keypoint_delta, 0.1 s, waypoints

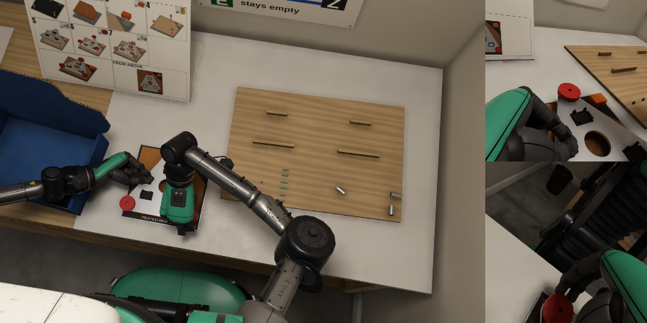R -132 1094 214, 1 100 0, -11 0 -99, 31, tips 15 21 124, 24 67 125, 6 67 125, -10 40 63, -21 39 57. L -243 1103 306, 74 61 -28, -36 0 -93, 0, tips 17 -46 123, 17 -53 126, 6 -45 63, -10 -43 56, -22 -42 51. Base. Camera 1146, 0 95 31, 100 0 0

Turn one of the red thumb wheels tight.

R502501507519499475480499525t501511498i499494498m500493498r500500496l500500498 L501509500498503500498503500t505464476i509543471m500500500r500500500l500500500 B500500500
